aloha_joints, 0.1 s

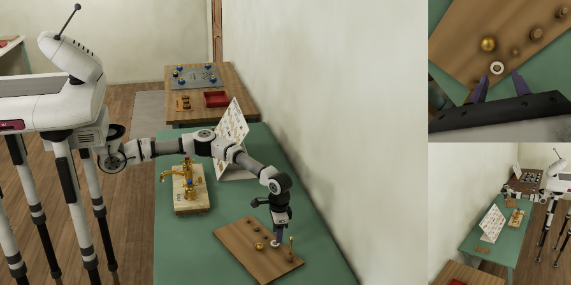R joints -7 93 97 66 85 85 -53, 822 -275 66, 1 0 -100, 9 100 0, 49. Torso joints 673. Base. Camera 465 -1314 1027, 11 88 -47, 99 -14 -3
[-0.128, 1.621, 1.689, 1.152, 1.485, 1.481, -0.927, 0.45, 0.673, 0.000, 0.000, 0.000]

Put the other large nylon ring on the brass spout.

[-0.132, 1.597, 1.706, 1.179, 1.503, 1.452, -0.951, 0.45, 0.673, 0.000, 0.000, 0.000]
